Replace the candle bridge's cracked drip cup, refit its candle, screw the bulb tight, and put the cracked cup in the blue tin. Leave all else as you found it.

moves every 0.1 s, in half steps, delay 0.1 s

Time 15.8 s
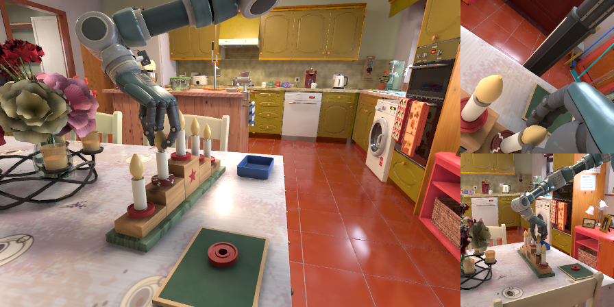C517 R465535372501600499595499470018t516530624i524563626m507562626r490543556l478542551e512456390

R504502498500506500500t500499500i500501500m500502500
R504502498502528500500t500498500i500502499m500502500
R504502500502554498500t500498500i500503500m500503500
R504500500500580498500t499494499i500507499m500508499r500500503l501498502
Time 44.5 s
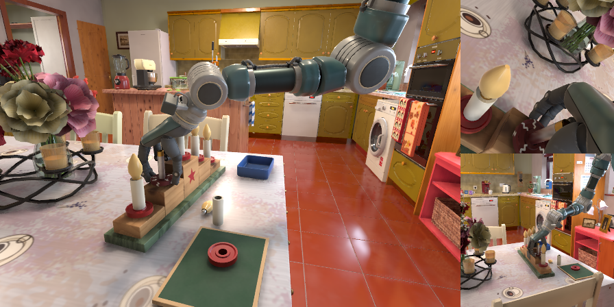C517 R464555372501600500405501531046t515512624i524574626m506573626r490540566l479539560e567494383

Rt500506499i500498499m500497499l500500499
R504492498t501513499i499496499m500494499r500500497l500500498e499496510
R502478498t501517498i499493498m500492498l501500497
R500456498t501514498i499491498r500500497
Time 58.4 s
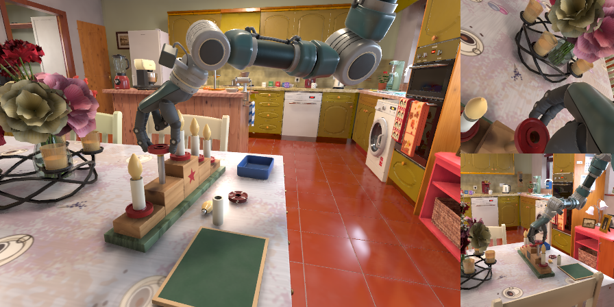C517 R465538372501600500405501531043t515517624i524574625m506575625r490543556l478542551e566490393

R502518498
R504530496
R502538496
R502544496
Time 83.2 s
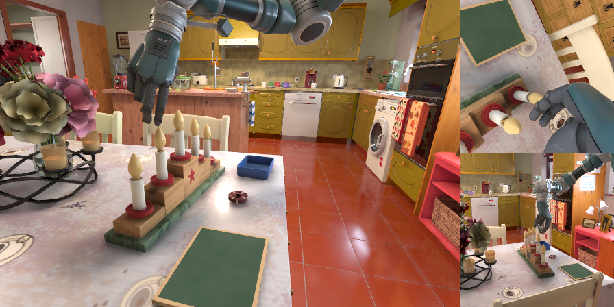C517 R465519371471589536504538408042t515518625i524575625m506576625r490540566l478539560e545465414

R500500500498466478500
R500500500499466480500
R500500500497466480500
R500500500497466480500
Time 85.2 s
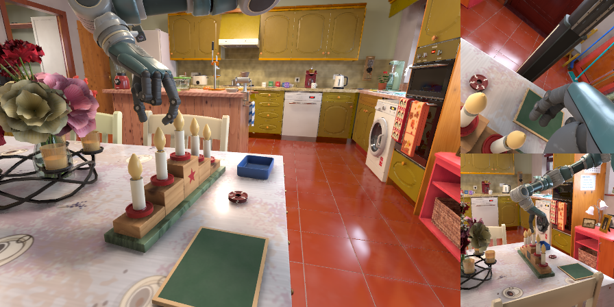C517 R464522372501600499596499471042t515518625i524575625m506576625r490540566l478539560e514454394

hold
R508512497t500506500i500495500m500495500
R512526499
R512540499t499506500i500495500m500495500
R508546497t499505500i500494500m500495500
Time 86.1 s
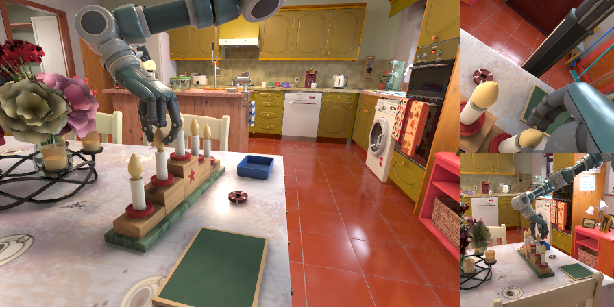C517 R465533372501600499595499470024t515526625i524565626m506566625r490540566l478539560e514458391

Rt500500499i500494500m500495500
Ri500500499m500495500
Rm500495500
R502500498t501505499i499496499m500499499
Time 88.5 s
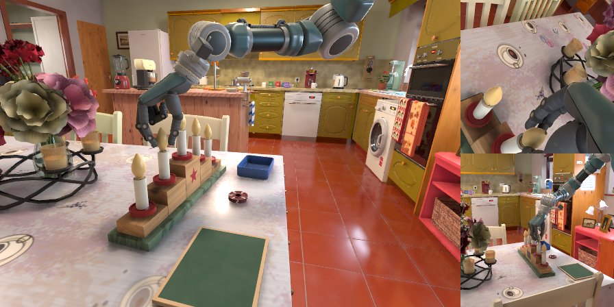C517 R466535372502600498401501483017t515527624i524559626m506560625r490543556l478542551e563476411

R502498496502612500500
R504500496502612500500
R504500496502610498500e452542385
R502500494502610498500
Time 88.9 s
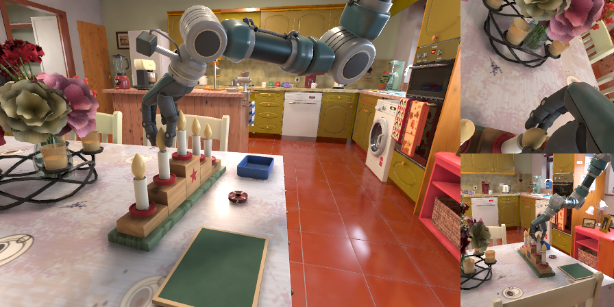C517 R466534373500600498424501565017t515527624i524559626m506560625r490543556l478542551e561490389

R502500494502610498500
R501500492502610498500e423498399
R501500492502598496500
R501500492500580496500
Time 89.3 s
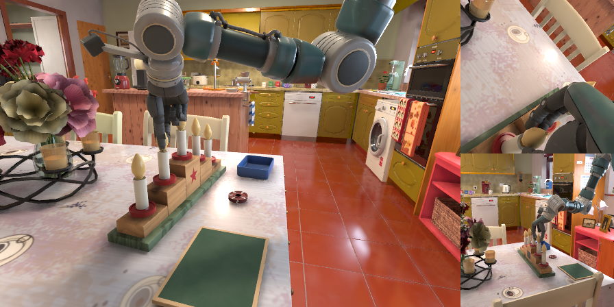C517 R466534373500600499481501598017t514527624i524559626m506560625r490543556l478542551e549494368

R501500492500552498500
hold
hold
R502500494t504514497m499495498
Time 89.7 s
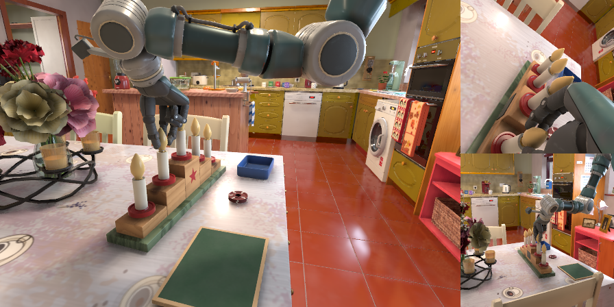C517 R466534373500600499529501596017t514527624i524559626m506560625r490543556l478542551e540491359

R504500494t501506499i499496499m500498499
R504500494500496498500t499500500i500501500m501500500
R504500496500492498500t500499500m500501500
R506502496500472500500t500498500i500501500m500502500
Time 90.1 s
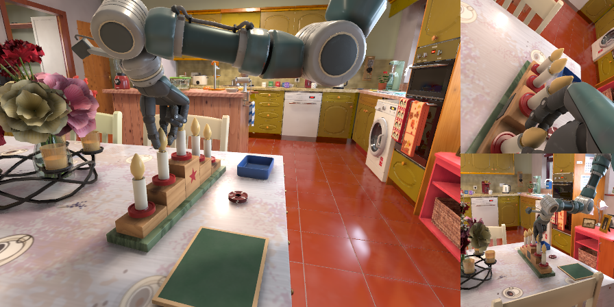C517 R466534372500600499529500596019t515526625i525560626m507560625r490543556l478542551e540491359

R506500496500446500500t500498500i500502500m500502500
R504500498500420500500t500496500i499503500m500504500e557514566
R502498498500402502500t500495500i500510499m500508500r500498504l500498504
R502498498500392502500t500498500i499510498r500499504l500499503
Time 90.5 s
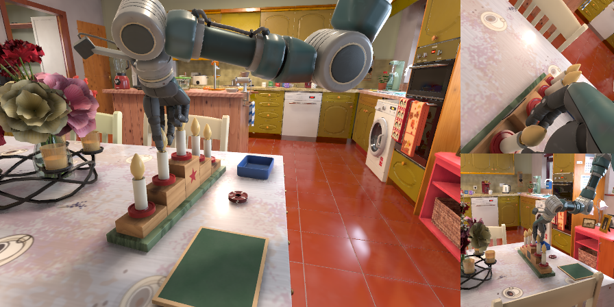C517 R466535372501600499496501600025t515524625i525564627m507563625r490543556l478542551e548494367

R502496498500390502500t500501500i499505499r500498507l501498506e564484608
R500496498500390502500r500499504l500500503
R498498498500392502500i500498500r500500503l500500503
R500498496500392502500r500500502l500500502e528442614
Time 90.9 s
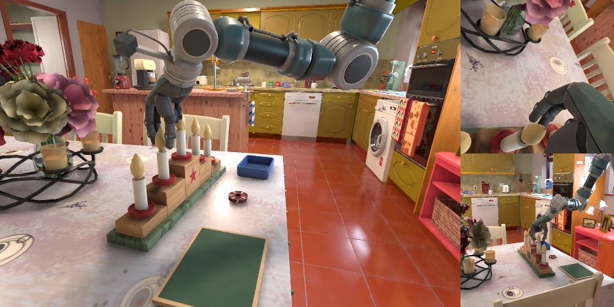C517 R466535372501600500428501569033t515523625i523572625m506570625r490541563l478540556e561491387

R500498498498390502500r500500502
R500496498498390500500r500500502
R498496498498392500500r500500502l501500501
R498496498498402502500
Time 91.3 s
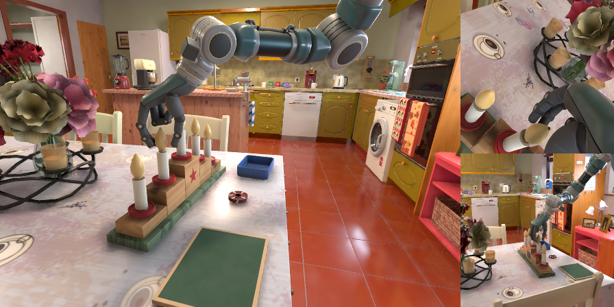C517 R467535372501600500400501509032t515523625i524571625m506570625r490541565l478540558e564478409

R498496500498410502500l500499501
R500496500498416502500l500499501e442430536
R498496500498416502500e439444518
R496496502500416502500
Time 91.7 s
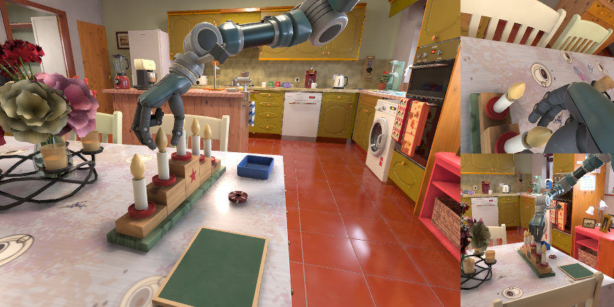C517 R467535371501600500422501438032t515523625i524571625m506570625r490541566l478539560e555463420

R498496498500408500500
R500496496500398500500
R500496496498392500500
R500498496498390500500
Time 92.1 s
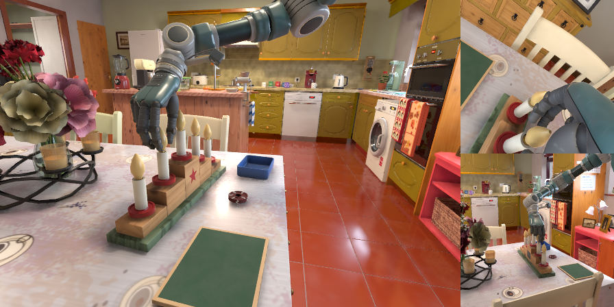C517 R467535372501600500474500403032t515523625i524571625m506570625r490541566l479539560e543461416

R500498496500390502500
R502498496502390502500
R504498498502390500500e415478428
R504498498502392500500
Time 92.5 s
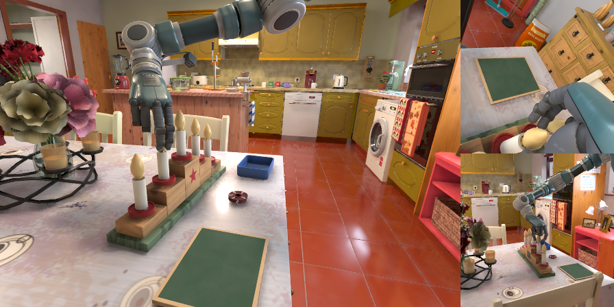C517 R466535372500600499549499413032t515523625i524571625m506570625r490541566l479539560e526460404

R500496500502404500500
R502498500504422500500
R502498500504452500500
R502498498502478500500
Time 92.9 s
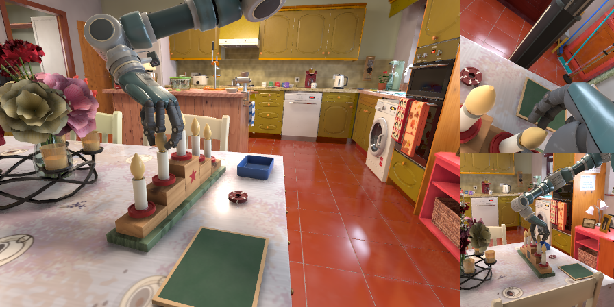C517 R466535372501600498590498456032t515523625i524571625m506570625r490541566l479539560e514457393

R502498500
hold
Rt500502500m500498500
R502498498500502500500t500506500i500496500m500495500
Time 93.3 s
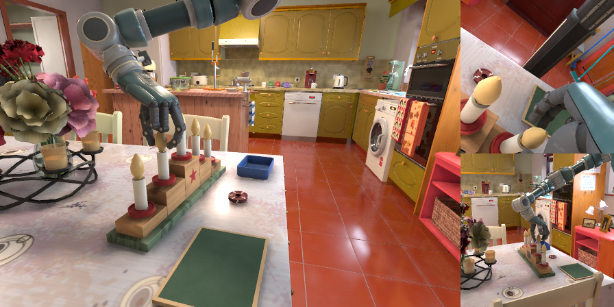C517 R466535372501600499596499471032t515523625i524571625m506570625r490541566l479539560e513456391

R502500498
R502500498500504502500t500502500i500496500m500495500
R504500498t500499500i500496500m500495500
R504500500500502500500i500496500m500495500
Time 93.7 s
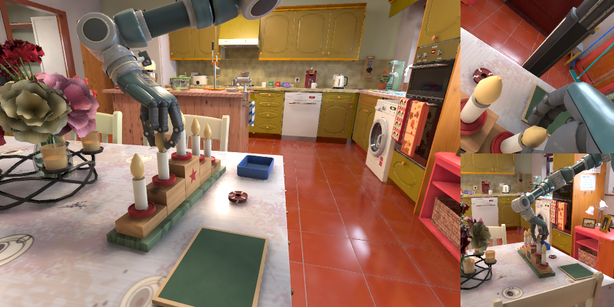C517 R466535372501600499595499469024t515527625i524567625m506565625r490541566l479539560e513456391

R504500500500504500500i500496500m500495500
R502500498500522500500i500496500m500499500
R502500500502548500500i500496500
R502498500500576500500i500495500e527506538
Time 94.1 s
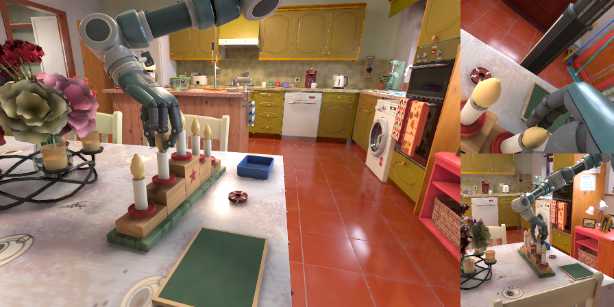C517 R466535372501600499593499464021t514525625i524562625m507561626r490541566l479539560e514457392

R502498500500594500500t501506499i500499500m500497499
R502498500500606500500t501512498i499497499m499494498r500500497l500501498
R500498500500610500500t502516496i498495498m499491497l501500497
R502496500498610500500i499494497m499491496r500500497l501500497
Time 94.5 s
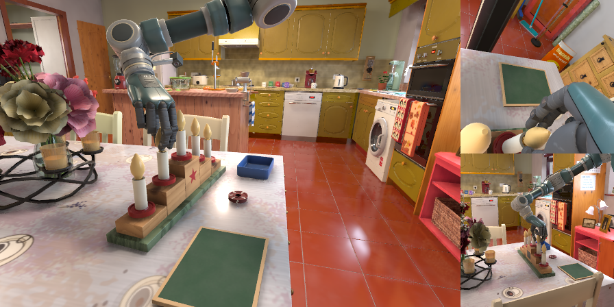C517 R466535372501600500555500417018t515528625i524561626m506561626r490541566l479539559e523459402

R502496500498610500500t501514496i499492497m500489496r500500497l501501497e589506566
R502496500500610500500r500500497l501500497
R502496500500608500500r500500497l500500498
R502496498500598502500r500500497l500500498
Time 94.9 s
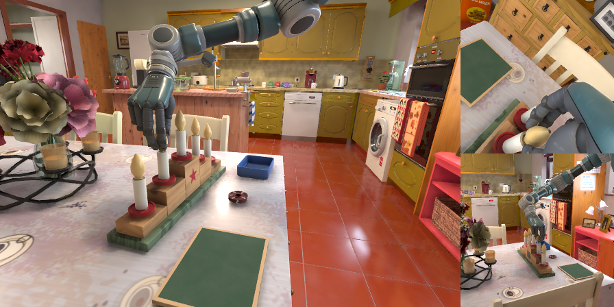C517 R466536373502600500481500402017t515529624i524560625m506561626r490541561l479540555e541461415

R502496498500586502500
R502496498500578502500r500501497l500501498
R502496498500576500500e537510507
R502494496500574500500
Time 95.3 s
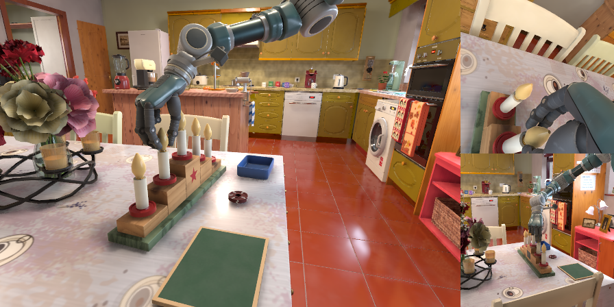C517 R466536373502600500427501432017t515529624i524560625m507561626r490541558l479540553e552460421

R502494496500574502500t500514496r499501499l500501499
R502496496500582502500
R502496498500596500500
R502494498502606500500
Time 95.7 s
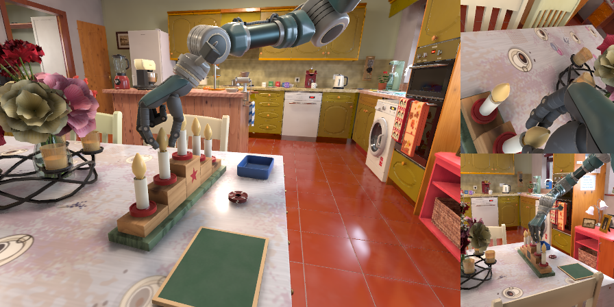C517 R466536373501600499402501479017t515529624i524560625m507561626r490542557l478541551e559467418

R502494498502610500500
R502496498502610500500
R502496498502610500500
R502496498502610500500
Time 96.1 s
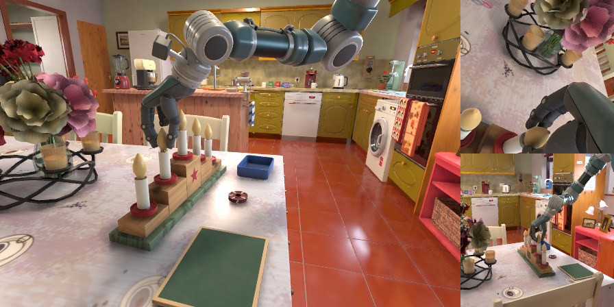C517 R466536373501600498410502543017t515529624i524560625m507561626r490542557l478541551e560483401

R504496498502610498500e442532394
R504496496502610498500
R504496496502608498500
R502496494500594498500t501515496i499494498m499490495r500501499
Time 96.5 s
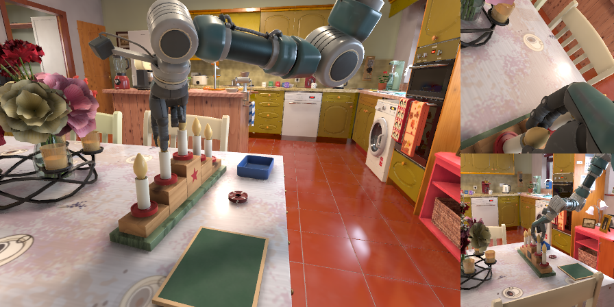C517 R466536373500600499465501594017t515528624i524560625m507561626r490542557l478541551e550491380

R502496494500576498500
R502496494500548498500
hold
hold
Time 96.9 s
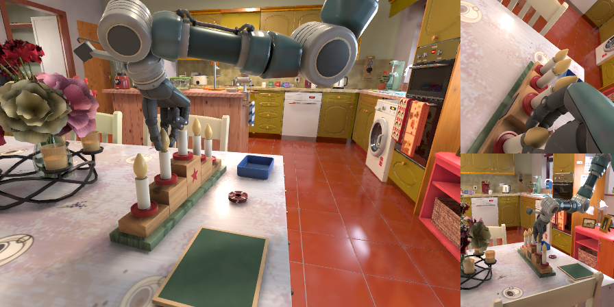C517 R466536373501600499528501596017t515528624i524560625m506561626r490543556l478541551e540490366

hold
R504496494t500509498i499497499m500493497
R504496496t500502500i500499500m500499500e499498510
R506496496500496500500t500499500i500501500m500501500
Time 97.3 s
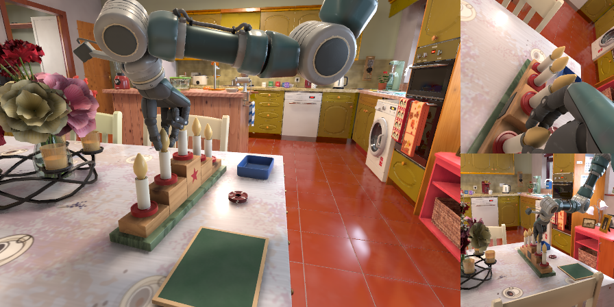C517 R466535373501600499530501595017t515528624i524560625m506561626r490543556l478541551e540490365

R506496498500492500500t500499500i500501500m500501500
R506496500500472500500t499498499i500502499m500502499
R504498500500446500500t499498500i500502500m500502500
R504498500500420502500t500494500i500508500m500509500r500499502l500499502
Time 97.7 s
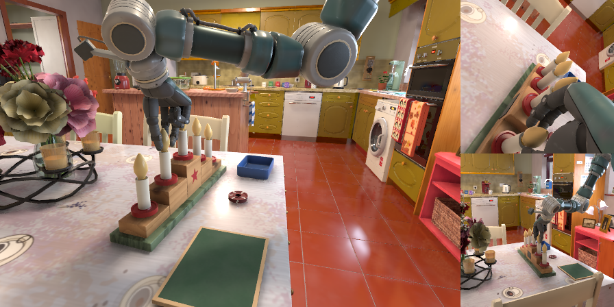C517 R467535373501600499517501599022t515526624i525563625m506563626r490543556l478541551e541491368

R502498500500402502500t500496500i499507500m500507499r500499504l501497503e561496590
R502498500502392502500t500499500m500505499r500497505l501498505
R500498498500388502500t500501500r500499506
R500498496500388502500r500500504l500500502e550458611
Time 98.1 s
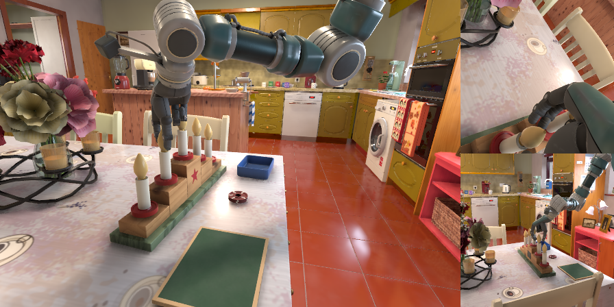C517 R467535373501600500450501587033t515522624i524570625m506571625r490540561l479539555e553490385

R500498496500390502500r500501503l500500502
R500498496500390500500r500500502
R500498496498390500500r500500502l500500502
R500496498498394502500
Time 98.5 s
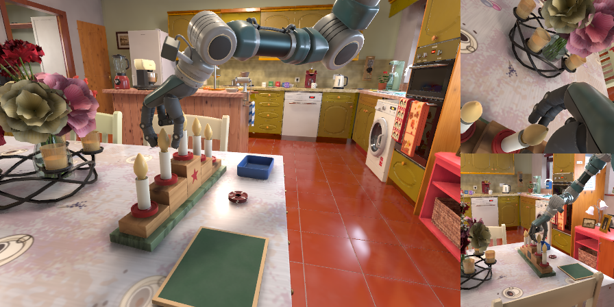C517 R467535373502600500404502527033t515523625i524570625m506571625r490541565l478539558e562480405

R500496498498398502500r500500501l500500501
R500496498498408502500e462414559
R498496500498420502500l501500501
R498498502498428500500
